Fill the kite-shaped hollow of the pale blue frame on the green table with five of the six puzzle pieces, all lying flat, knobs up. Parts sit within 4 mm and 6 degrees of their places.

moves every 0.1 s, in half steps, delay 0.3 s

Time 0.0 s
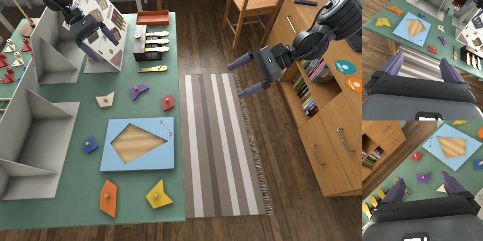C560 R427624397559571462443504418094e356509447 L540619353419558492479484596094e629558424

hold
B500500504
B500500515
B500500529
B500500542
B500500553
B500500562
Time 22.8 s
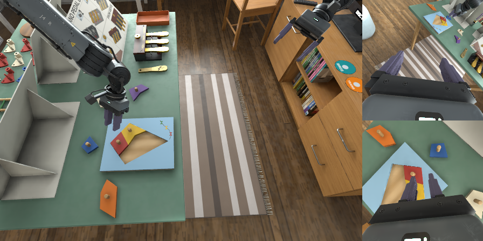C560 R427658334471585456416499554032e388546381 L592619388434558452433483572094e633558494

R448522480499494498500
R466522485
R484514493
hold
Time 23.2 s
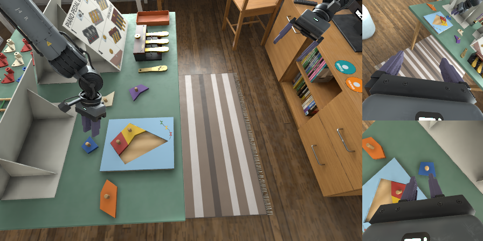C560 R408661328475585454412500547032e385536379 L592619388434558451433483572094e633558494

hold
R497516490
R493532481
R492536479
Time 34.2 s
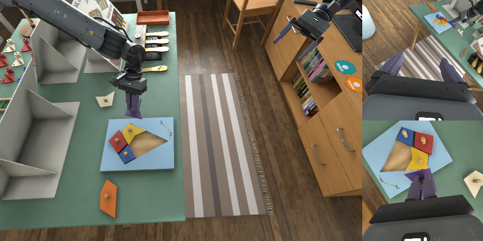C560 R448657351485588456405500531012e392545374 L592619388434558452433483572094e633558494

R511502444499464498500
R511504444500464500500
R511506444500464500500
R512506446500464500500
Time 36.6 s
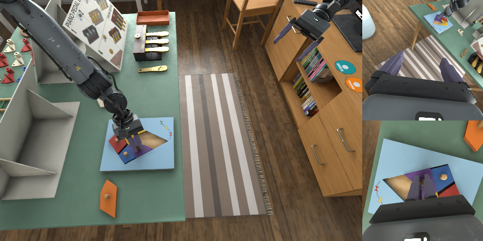C560 R454672317521588458411499455012e399550370 L592619388434558452433483572094e633558494

R500500500500500500520
hold
hold
hold
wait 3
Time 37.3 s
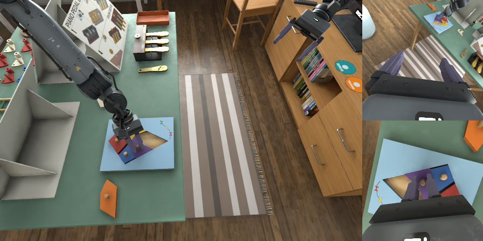C560 R454672317521588458411499455031e399550370 L592619388434558452433483572094e633558494

hold
R499480498
R496458493500502500500
R481448472499512498500
R468450449499522498500
R454462427496528498500
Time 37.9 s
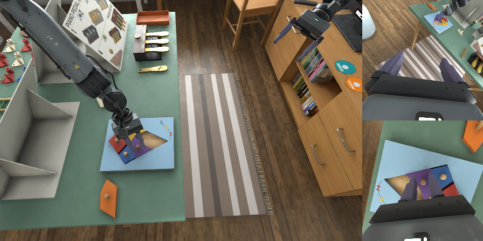C560 R454669316521588458411499455032e398549370 L592619388434558452433483572094e633558494

R443478413495534499500
R441492409495536499500
R444502410495534499500
R450512416496532500500
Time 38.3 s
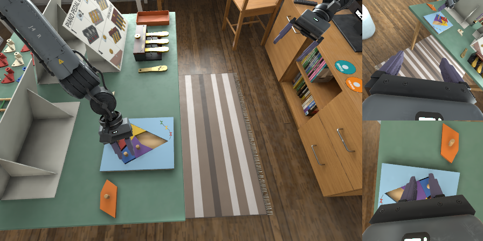C560 R444659301512587452403500475032e396543369 L592619388434558451433483572094e633558494

R458516425496528500500
R470520446498518501500
R480520463498510501500
R492514482498506501500
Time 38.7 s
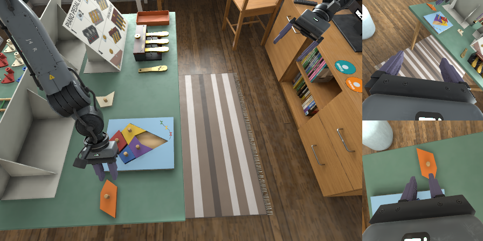C560 R434661284502585448400500496032e400547367 L592619388434558451433484572094e633558494

hold
R500500500
hold
R499502498
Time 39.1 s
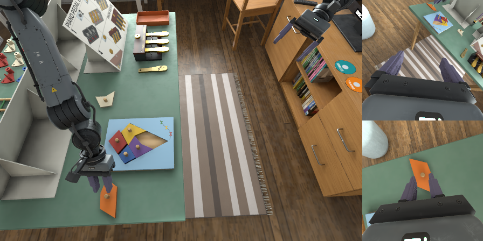C560 R431664278498585447400500504032e407553364 L592619388434558452433483572094e633558494

R498516489
R500532481
R501536478
R501532478500500500468
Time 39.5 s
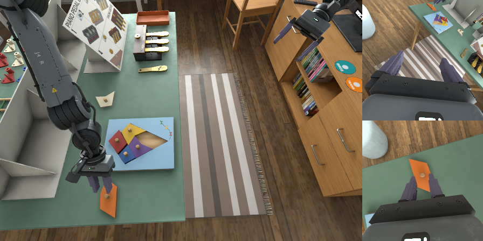C560 R430665277498585447400500504032e407554364 L592619388434558452433483572094e633558494

R500524484
R499516491
R498508497
hold
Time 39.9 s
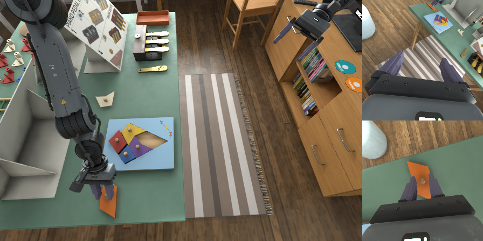C560 R430672272498585447400500504032e415561363 L592619388434558452433483572094e633558494

hold
R502500499
hold
hold
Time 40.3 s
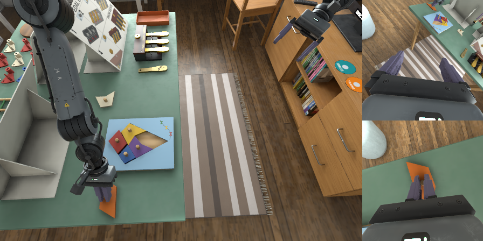C560 R430674272498585447400500504012e419563362 L592619388434558452433483572094e633558494

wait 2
R500480500
R502460503500498500500
R508448518500490500500
R523446535500480500500
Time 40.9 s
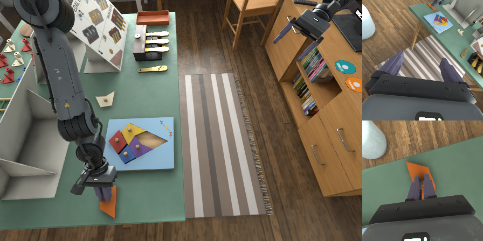C560 R430674272498585447400500504012e419563362 L592619388434558452433483572094e633558494

R533456552500472500500
R541468562500466500500
R543478565501464497500
R542484563501466497500
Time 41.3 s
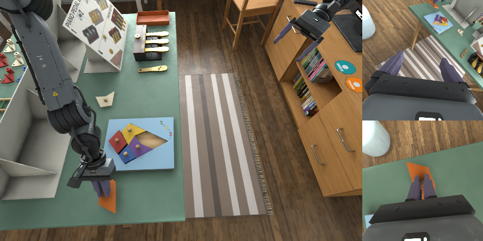C560 R433663276502584447400499496012e407553364 L592619388434558452433483572094e633558494

R541490564500466500500
R543494565500466500500
R542498566502466499500
R541498564500464500500
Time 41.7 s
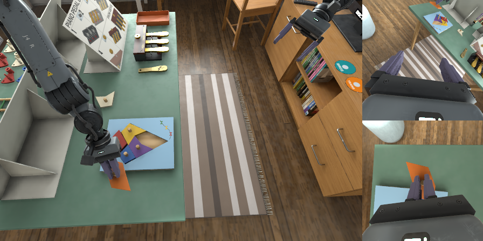C560 R442657289515584449404500471012e398544367 L592619388434558452433483572094e633558494

R541500564500464500500
R541504564500466500500
R541506564501466497500
R541510564502466499500
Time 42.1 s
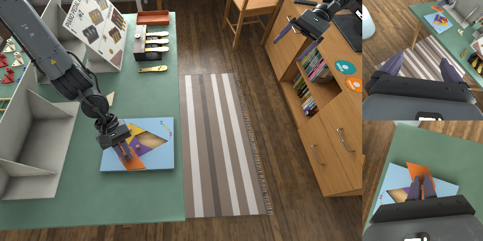C560 R452656305529585455417499444012e394540369 L592619388434558452433483572094e633558494

R536516560500470500500
R532520551500474500500
R519524533500484500500
R509524515500492500500
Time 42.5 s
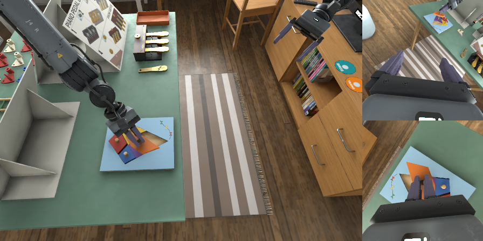C560 R461658320540585465434500425012e393540370 L592619388434558452433483572094e633558494

R503516505
hold
hold
hold
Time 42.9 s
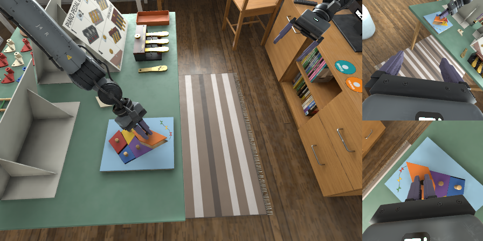C560 R465663326543585469442500418012e395543370 L592619388434558452433483572094e633558494

hold
R499520498
R499538498
R501536502
R501524502e513514495
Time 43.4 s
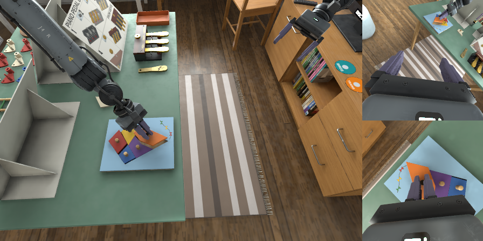C560 R465663326544585469443500418012e395544370 L592619388434558452433483572094e633558494

R500514500500502500500
R499508498
hold
hold
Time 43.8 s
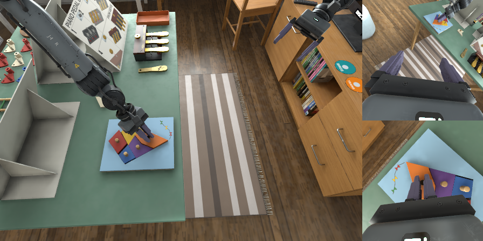C560 R465671326544585469443500418012e398549370 L592619388434558452433484572094e633558494

hold
R502500499502500499520
hold
hold
hold
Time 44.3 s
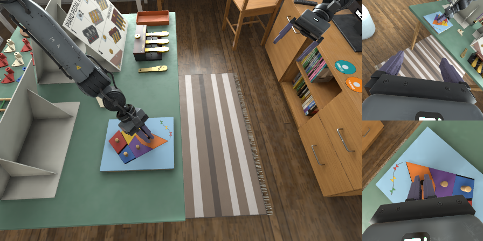C560 R465672326543585469442500419011e398550370 L592619388434558452433483572094e633558494

hold
hold
hold
hold
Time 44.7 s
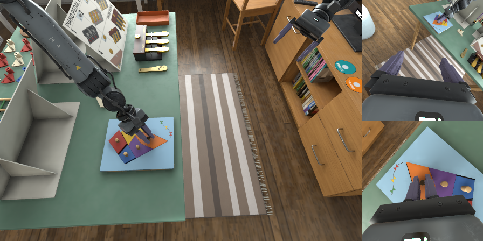C560 R465672326544585469442501419031e399550370 L592619388434558452433483572094e633558494

R499490503
R499470503
R490448506
R476428514
R465424523
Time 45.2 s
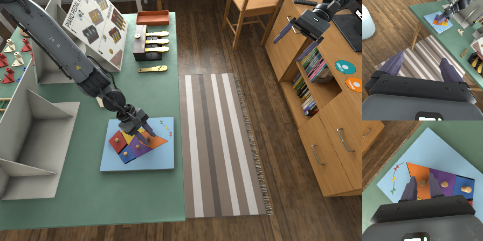C560 R465671326544585470442501419031e398549370 L592619388434558452433483572094e633558494

R463430524
R469442523
R478456518
R487474510
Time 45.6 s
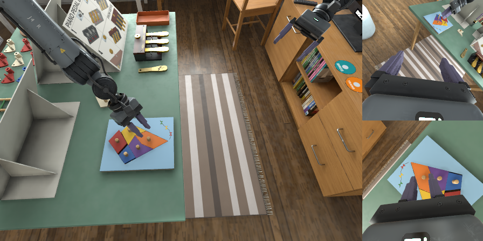C560 R460657329543585469442500419031e391536371 L592619388434558452433483572094e633558494

hold
hold
hold
R498500501
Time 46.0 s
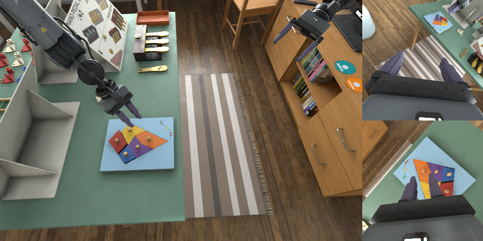C560 R455647333544585469442500419031e387525374 L592619388434558452433483572094e633558494

R493502500498504501500
R480508498499510503500
R466516494503516505500
R453520491504522507500
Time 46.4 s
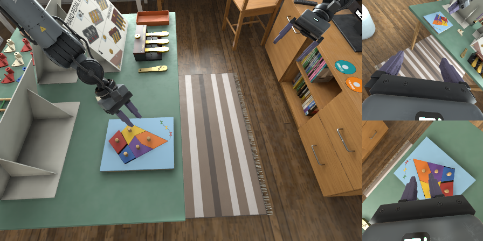C560 R455646333544585469442500419031e387525374 L592619388434558452433483572094e633558494

R446524491502528508500
R439530492502532508500
R439532492504532507500
R446532488504530507500
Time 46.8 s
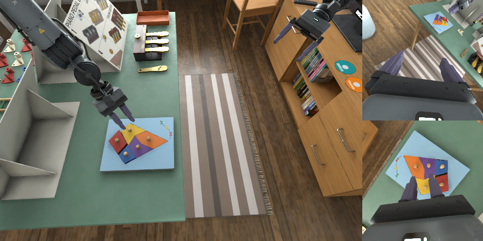C560 R447650331535587465431499428031e387525374 L592619388434558452433484572094e633558494

R456530489504524507500
R471528490503516505500
R482522492502510503500
hold
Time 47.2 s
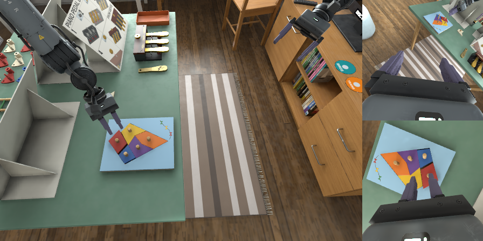C560 R434657329522589461416497446031e387527374 L592619388434558452433483572094e633558494

hold
hold
R504518491
R509536483
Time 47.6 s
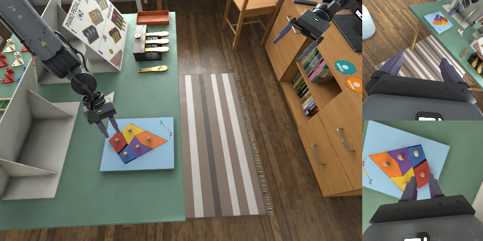C560 R431661328518590461413496451031e388530374 L592619388434558452433483572094e633558494

R511540484
R507534484500500500468
R505526488
R504516491
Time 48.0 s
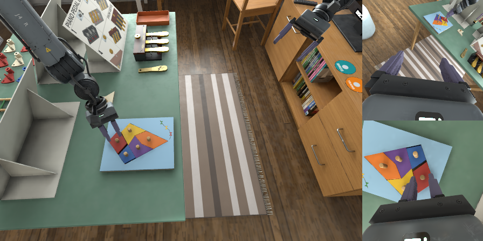C560 R432667325518590461413496451031e390537373 L592619388434558452433484572094e633558494

R502508496
hold
hold
hold
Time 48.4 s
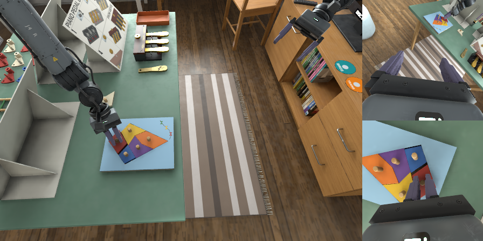C560 R433671323518590461413496451013e392540372 L592619388434558452433483572094e633558494

hold
R501500497
R505500492
R507498491
R508500490
R505500492497500499500
R501500497495500496500
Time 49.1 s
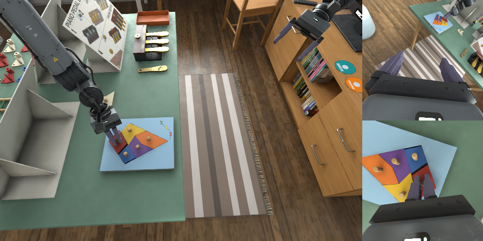C560 R433671323518590461413496451012e392541372 L592619388434558452433483572094e633558494

R500502500493500492500
R498504501492500491500
R498504501490500492500
R498502501490500492500
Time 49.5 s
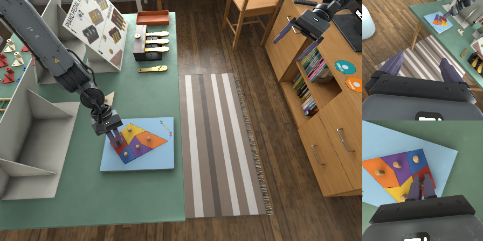C560 R435671321519589459413496451012e392542372 L592619388434558452433483572094e633558494

R497502502494500494500
hold
R498502501
hold
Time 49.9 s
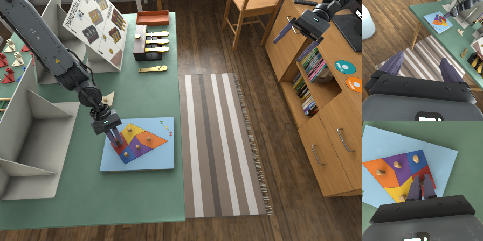C560 R434671322525585454413499451012e392543374 L592619388434558452433483572094e633558494

hold
R498502501500500500520
hold
hold
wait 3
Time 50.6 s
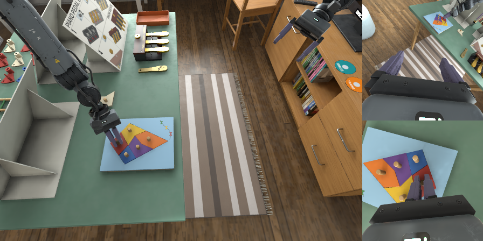C560 R434671322526584453413500451012e392543374 L592619388434558452433484572094e633558494

hold
hold
R501488502
R501468502
R493448509
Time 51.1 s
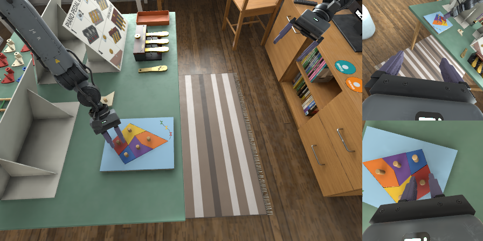C560 R434672322526584453413500451032e392543374 L592619388434558452433483572094e633558494

R485430523
R481424535
R480428540500500500500
R482442536
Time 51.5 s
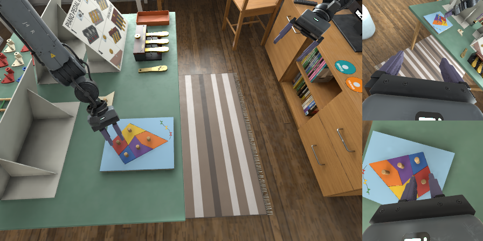C560 R433663324526584453413500451032e388533374 L592619388434558452433484572094e633558494

R488458526
R492476514
R499490505
hold
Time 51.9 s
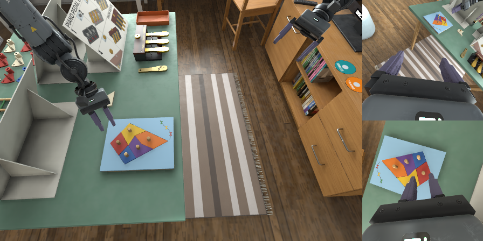C560 R429650331525584453413499451032e385521376 L592619388434558452433483572094e633558494

hold
hold
hold
hold
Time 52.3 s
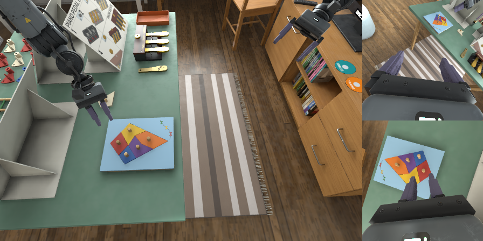C560 R428646333526584453413499451032e384517377 L592619388434558452433483572094e633558494

hold
hold
hold
hold
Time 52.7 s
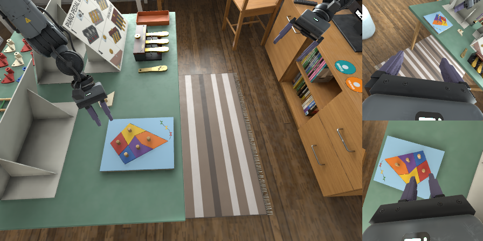C560 R428646333526584453413499451032e384517377 L592619388434558452433483572094e633558494

hold
hold
hold
hold
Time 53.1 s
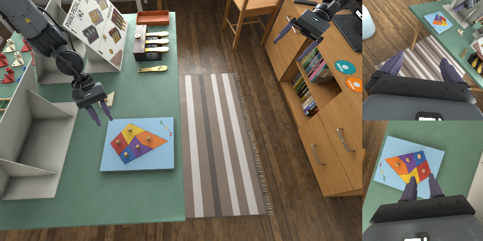C560 R428646333526584453413499451032e384517377 L592619388434558452433483572094e633558494

done
